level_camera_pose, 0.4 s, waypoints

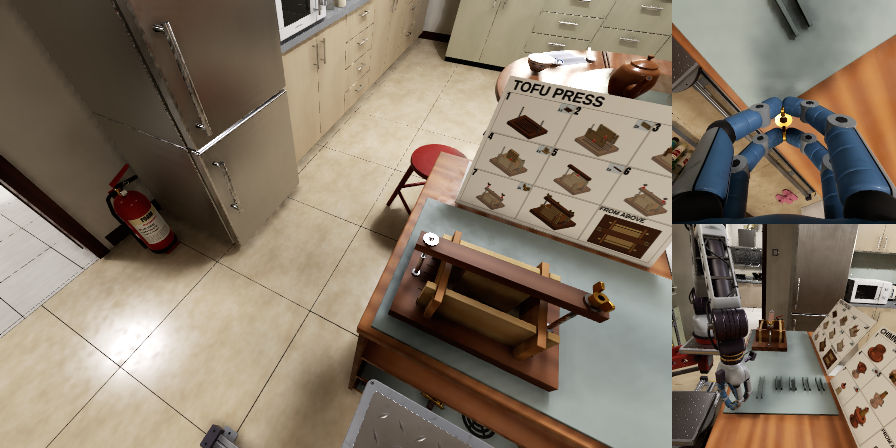R 705 476 -105, 0 100 0, 87 0 49, 0, tips 18 -8 146, 18 6 146, -18 7 146, -18 -7 146. Base. Camera 534, 0 78 63, 100 0 0
R676619224500600500587500549000t500500500i500500500m500500500r500500500 B500500500

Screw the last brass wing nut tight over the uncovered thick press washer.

R674594225500600500587500549000t500520489i500470481m500470481r500531480
